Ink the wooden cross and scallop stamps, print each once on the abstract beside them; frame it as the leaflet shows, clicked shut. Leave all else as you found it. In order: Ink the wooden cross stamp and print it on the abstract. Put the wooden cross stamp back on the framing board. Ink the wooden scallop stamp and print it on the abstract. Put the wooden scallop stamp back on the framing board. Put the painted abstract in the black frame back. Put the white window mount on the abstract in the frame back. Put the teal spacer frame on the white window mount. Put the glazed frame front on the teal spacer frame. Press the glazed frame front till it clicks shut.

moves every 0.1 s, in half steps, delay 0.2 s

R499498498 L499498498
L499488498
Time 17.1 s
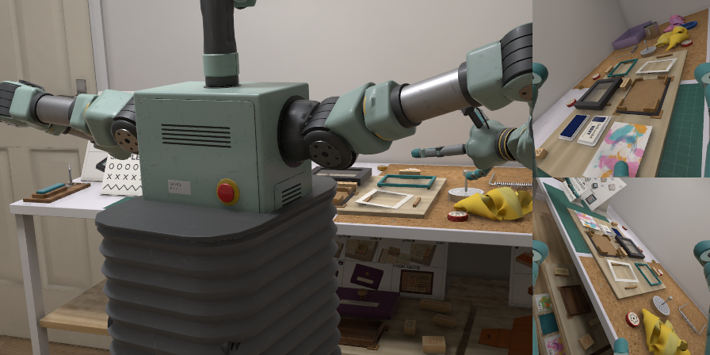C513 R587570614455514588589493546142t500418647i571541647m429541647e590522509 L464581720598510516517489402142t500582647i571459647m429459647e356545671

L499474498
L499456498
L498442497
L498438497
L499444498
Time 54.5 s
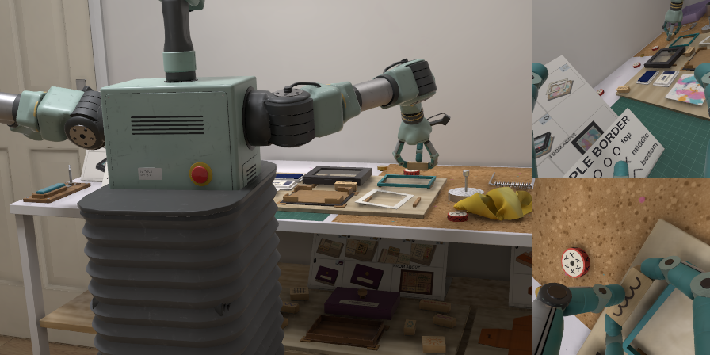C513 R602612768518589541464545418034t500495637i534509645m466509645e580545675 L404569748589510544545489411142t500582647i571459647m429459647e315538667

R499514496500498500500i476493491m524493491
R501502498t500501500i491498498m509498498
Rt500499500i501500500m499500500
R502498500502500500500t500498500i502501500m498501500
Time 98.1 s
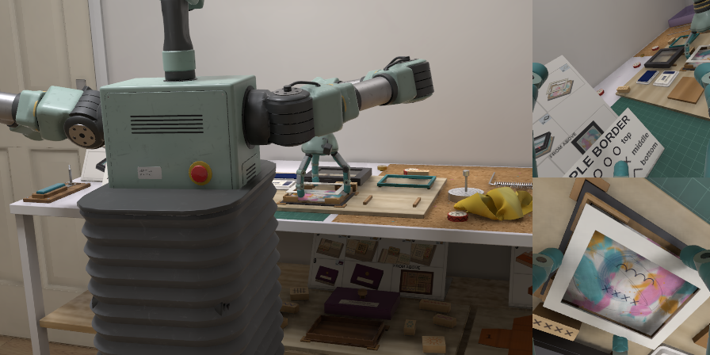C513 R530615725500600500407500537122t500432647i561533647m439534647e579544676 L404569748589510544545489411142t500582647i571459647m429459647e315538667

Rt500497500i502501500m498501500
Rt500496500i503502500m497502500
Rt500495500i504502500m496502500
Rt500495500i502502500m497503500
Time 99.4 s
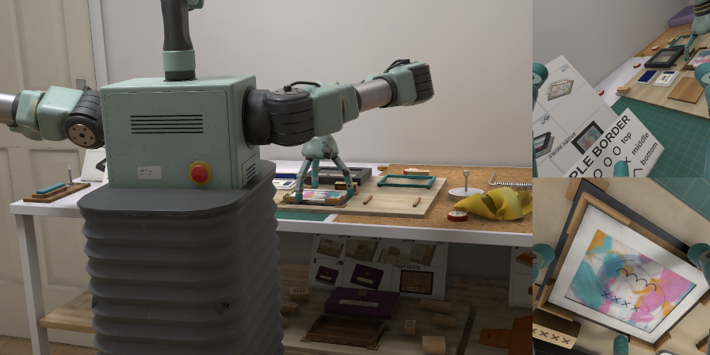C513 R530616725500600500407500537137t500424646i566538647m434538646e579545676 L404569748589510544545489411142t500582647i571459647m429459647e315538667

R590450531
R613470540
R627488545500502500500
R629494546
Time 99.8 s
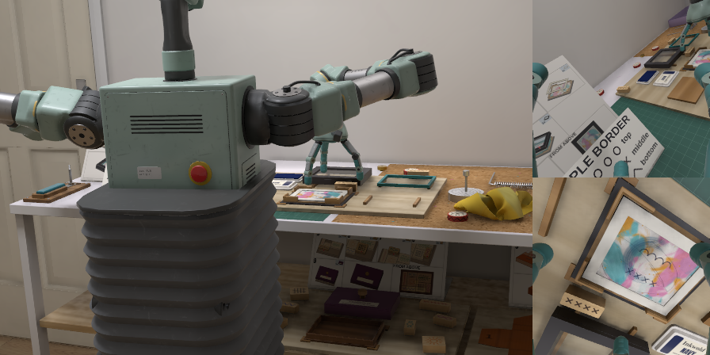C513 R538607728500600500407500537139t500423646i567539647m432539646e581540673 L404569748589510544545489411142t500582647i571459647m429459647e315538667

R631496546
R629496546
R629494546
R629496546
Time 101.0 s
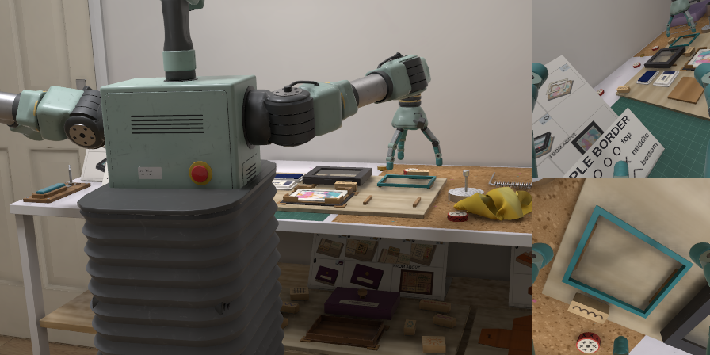C513 R592605748499600500407500537139t500423646i567539647m432539646e576542679 L404569748589510544545489411142t500582647i571459647m429459647e315537667

hold
hold
R500520498
R500540498
R499556496
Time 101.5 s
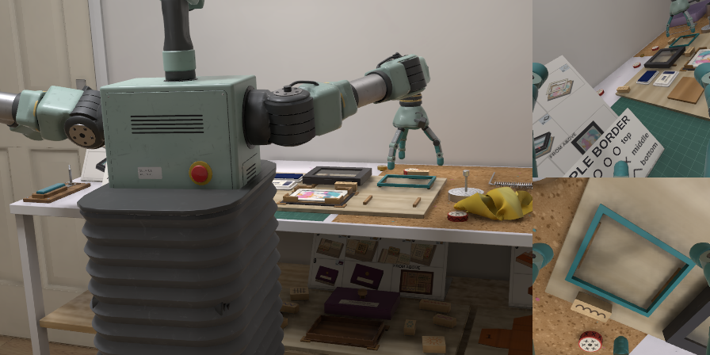C513 R593605749500600500407500537139t500423646i567539647m432539646e575542680 L404569748589510544545489411142t500582647i571459647m429459647e315537667

R499556496502500500500
R499550496
R499540496
R499526496
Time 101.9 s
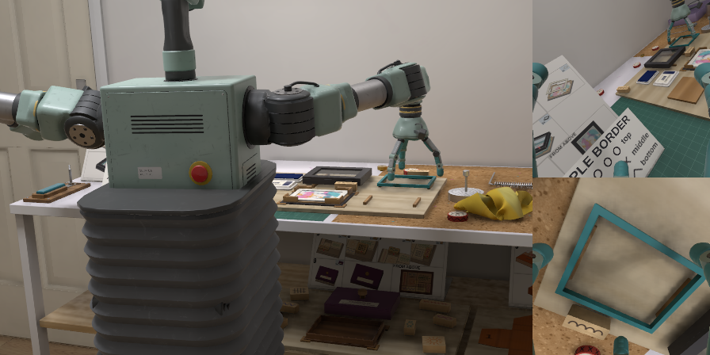C513 R592614749500600500407500537139t500423646i567539647m432539646e576546680 L404569748589510544545489411142t500582647i571459647m429459647e315537667

hold
hold
Rt500505500i497498500m504498500
R501498498t500512500i490494500m511494500
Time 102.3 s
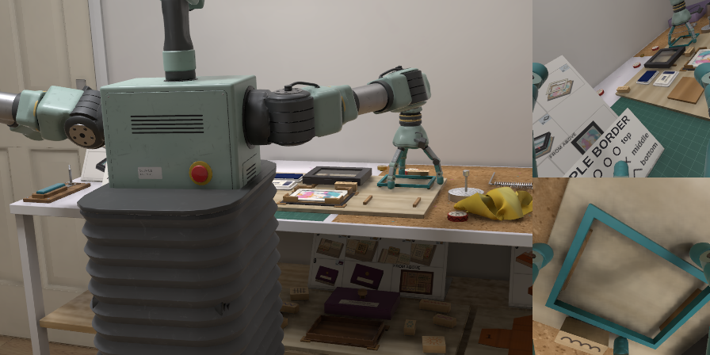C513 R592618749500600501407500537139t500423646i567539647m432539646e576549680 L404569748589510544545489411142t500582647i571459647m429459647e315537667

Ri490494500
Rt500500501i499499501m502499501
Rt500500501i495498502m505498502
Rm506497502
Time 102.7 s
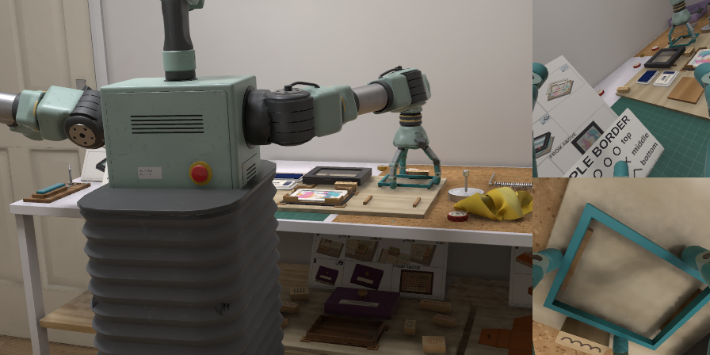C513 R593618749500600501407500537123t500433646i562535646m439534646e576549680 L404569748589510544545489411142t500582647i571459647m429459647e315537667

Rt500504501i492497502m508496502
Rt500503500i493497501m508497501
hold
Ri493497501
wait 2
R499476496i492498501
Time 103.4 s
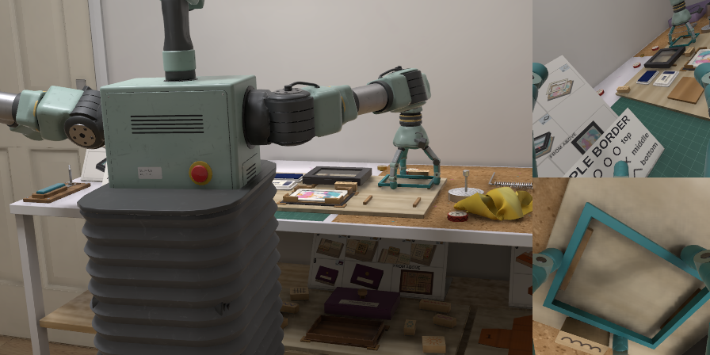C513 R593618749500600501407500537122t500432647i562534647m440533647e576549680 L404569748589510544545489411142t500582647i571459647m429459647e315537667

R492456494
R467444485
R435448473
R403466460
R385480453
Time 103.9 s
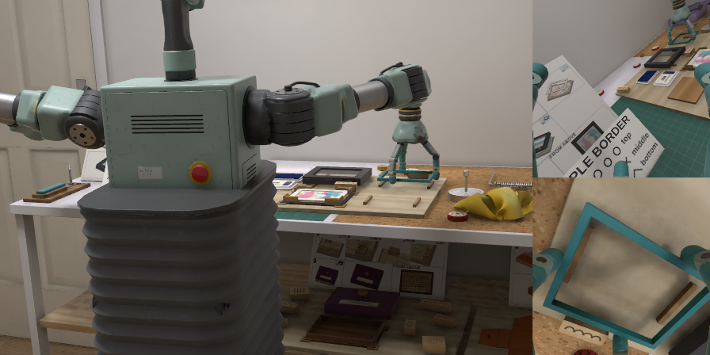C513 R591613748500600501407500537122t500432647i562534647m440533647e577546679 L404569748589510544545489411142t500582647i571459647m429459647e315537667

R376492451
R376496449e512484481
R374498451e505488488
R374498449
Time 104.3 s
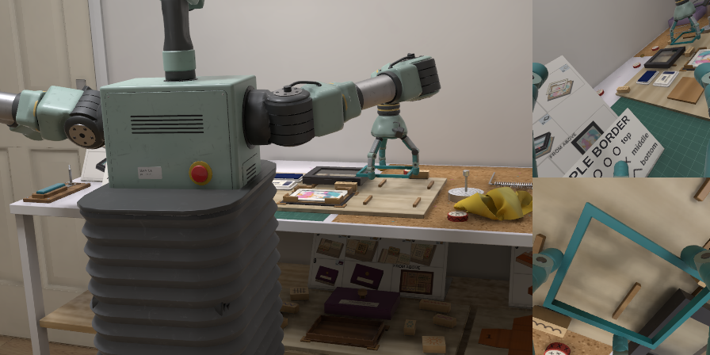C513 R575609742501600501407501537122t500432647i561534647m440533647e582542671 L404569748589510544545489411142t500582647i571459647m429459647e315537667

R374498449
R374496449
R376498451499498502500
R383498453
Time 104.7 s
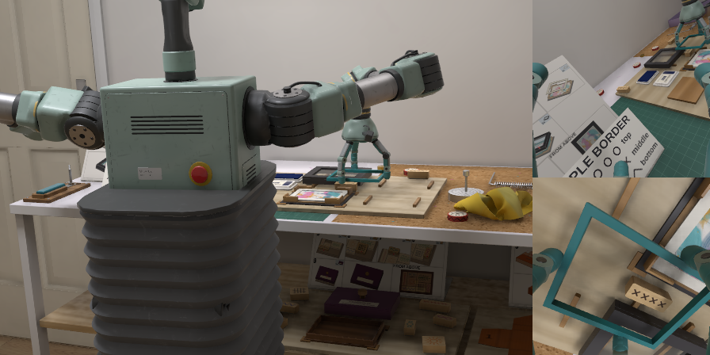C513 R554609734501600501407501537122t500432647i561534647m440533647e583540670 L404569748589510544545489411142t500582647i571459647m429459647e315538667

R403498460
R424498469
R456498480
R479498489
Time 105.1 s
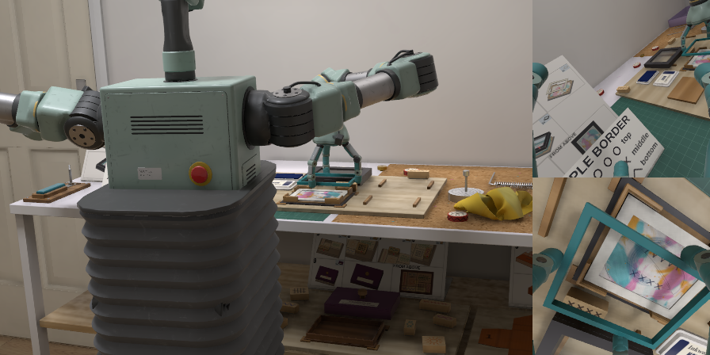C513 R535609727501600501407500537122t500432647i561534647m440533647e580540673 L404569748589510544545489411142t500582647i571459647m429459647e315538667

hold
hold
hold
R501512498
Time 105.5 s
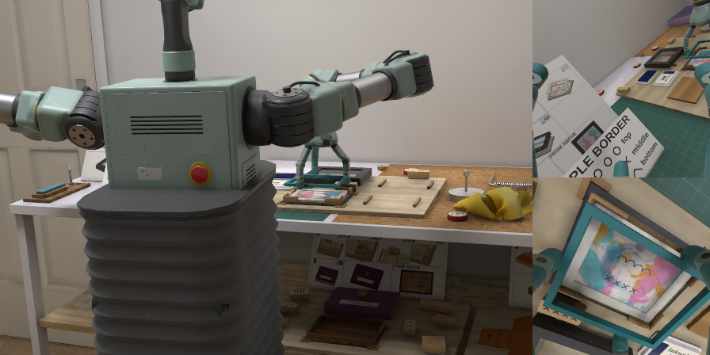C513 R529609725500600500407500537122t500432647i561534647m440533647e579540675 L404569748589510544545489411142t500582647i571459647m429459647e315538667

R501524496
R501534496
R501532498
R501528498
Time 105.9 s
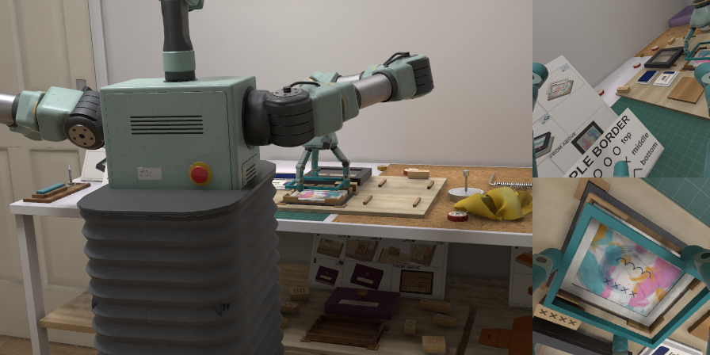C513 R529612725500600500407500536122t500432647i561534647m440533647e579541675 L404569748589510544545489411142t500582647i571459647m429459647e315538667

R501524498
R501516498
hold
hold
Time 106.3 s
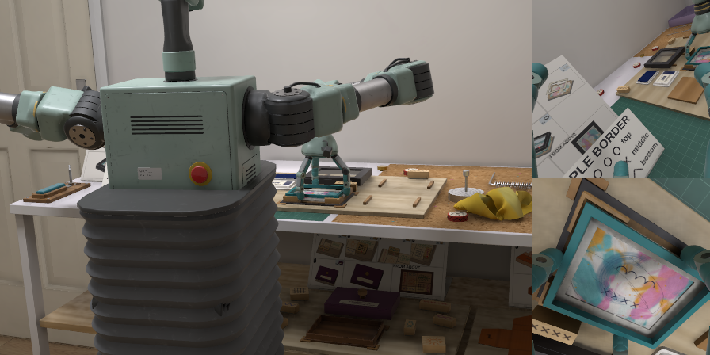C513 R529616725500600500407500536122t500432647i561534647m440533647e579545676 L404569748589510544545489411142t500582647i571459647m429459647e315538667

hold
Ri492499501
hold
Rt500501501i496499501m504499501
Rt500499500i500499500m501500500
Rt500498500i502500500m499501500
Rt500497500i502501500m498501500
Rt500496500i503502500m497502500
Rt500492500i506505500m493504500
Rt500486498i513509496m487508497
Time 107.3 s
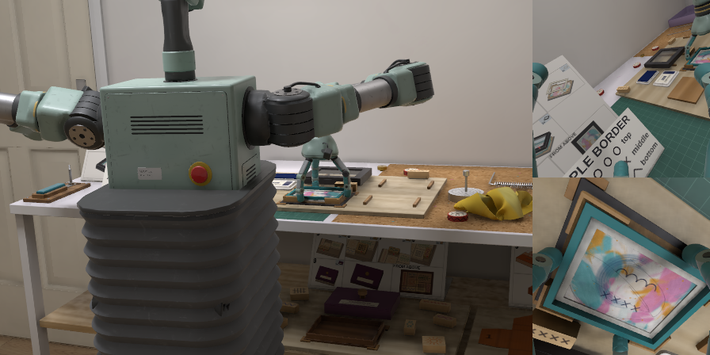C513 R529617725500600500407500536126t500430647i564534647m438534647e579545676 L404569748589510544545489411142t500582647i571459647m429459647e315538667

Rt500480492i518512489m481512490
Rt500476486i523514484m478514485
Rt500477484i520512485m479513484
Rt500484488
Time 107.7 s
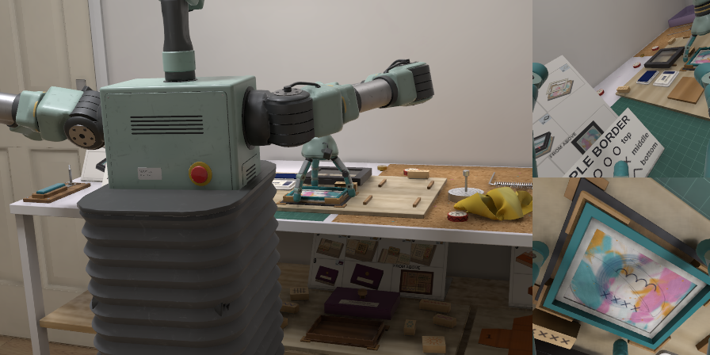C513 R529617725500600500407500536142t500415645i575543644m425542644e579545676 L404569748589510544545489411142t500582647i571459647m429459647e315538667

Ri506504495
Rt500497496
hold
R501484498t500499499
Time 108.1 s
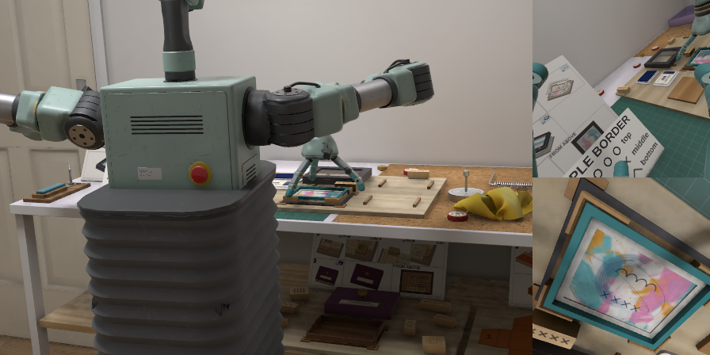C513 R529617725500600500407500536142t500392629i595554629m406554630e579545676 L404569748589510544545489411142t500582647i571459647m429459647e315538667

R501462498
R508440515t500509508i492495506m508495506
R517430541t500512510i488493509m511494508
R529438575t500511509
